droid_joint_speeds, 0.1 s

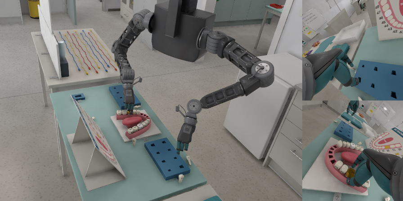R joints -9 40 -40 126 18 -55 8, 320 -92 68, 0 0 -100, 72 70 0, 24, tips 15 20 124, 15 74 125, 6 44 69, -10 40 61. L joints 81 73 -117 117 -154 53 -88, 477 349 134, 0 0 -100, -96 -28 0, 26, tips 15 -18 124, 15 -76 125, 6 -43 75, -10 -40 66. Torso joints 469. Base. Camera 1443 750 1082, -71 -44 -55, -58 81 9

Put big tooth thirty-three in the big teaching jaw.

[0.09, 0.22, 0.16, 0.34, 0.30, -0.24, 0.01, 0.74, 0.000, -0.017, 0.000, 0.000, 0.019, 0.000, 0.004, 0.000, 0.014, 0.000, 0.000, 0.000, -0.22, -0.49, 0.25, -0.78, 0.47, 0.63, 0.94, 0.72, 0.000, 0.000, 0.000, 0.000, 0.000, 0.000, 0.000, 0.000, 0.000, 0.000, 0.000, 0.000, 0.000, 0.000, 0.000, 0.00]
